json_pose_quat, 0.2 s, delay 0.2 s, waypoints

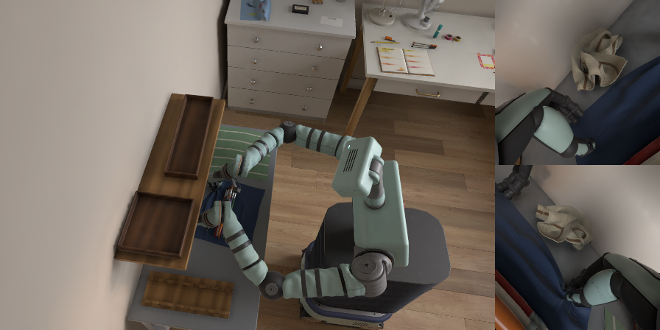R 698 -106 813, 5 0 -100, 100 -2 5, 0, tips 12 35 105, 19 41 105, 3 38 105. L 720 75 820, -3 0 -100, -100 2 3, 34, tips 12 -16 104, 19 -62 106, 3 -62 105. Base. Camera 523 629 2111, 3 -55 -83, -99 -12 4
{"right": {"position": [0.698, -0.106, 0.813], "rotation": [0.020, 0.714, 0.700, 0.018], "gripper": 0.000, "thumb": [0.012, 0.035, 0.105], "index": [0.019, 0.041, 0.105], "middle": [0.003, 0.038, 0.105]}, "left": {"position": [0.720, 0.075, 0.820], "rotation": [0.012, 0.700, -0.714, -0.013], "gripper": 0.034, "thumb": [0.012, -0.016, 0.104], "index": [0.019, -0.062, 0.106], "middle": [0.003, -0.062, 0.105]}, "base": [0.000, 0.000, 0.000]}

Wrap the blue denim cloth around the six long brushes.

{"right": {"position": [0.698, -0.106, 0.810], "thumb": [0.016, 0.064, 0.090], "index": [0.015, 0.022, 0.095], "middle": [0.004, 0.030, 0.100]}, "left": {"position": [0.720, 0.075, 0.817], "gripper": 0.033, "thumb": [0.013, -0.017, 0.105], "index": [0.018, -0.062, 0.106]}}
